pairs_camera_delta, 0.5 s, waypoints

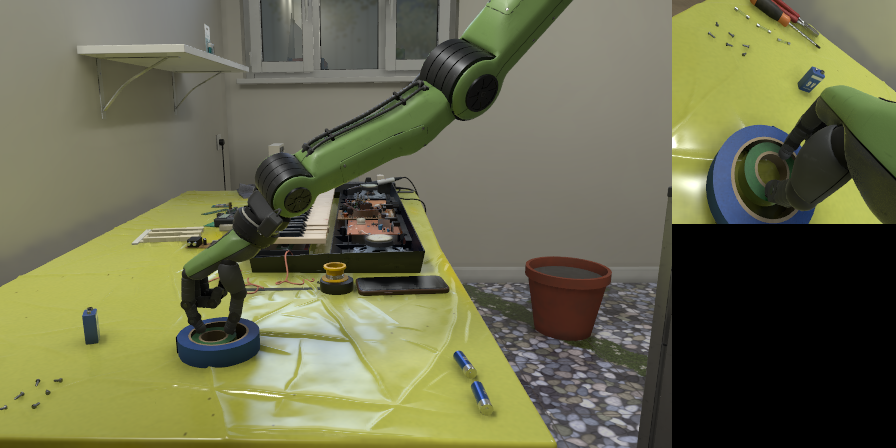R -169 140 740, 1 98 22, -99 -2 12, 14, tips 15 26 124, 15 67 126, 7 43 74, -10 40 66. Camera 1091, -1 -98 -22

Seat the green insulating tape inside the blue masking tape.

position x=-14 y=-4 z=+3 rotation rx=+0.0 ry=+0.5 rz=+0.1 grip=+1 thumb thumb_x=+0 thumb_y=-1 thumb_z=+0 index index_x=+0 index_y=+0 index_z=+0 middle middle_x=+0 middle_y=+0 middle_z=+0 ring ring_x=+0 ring_y=+0 ring_z=+0
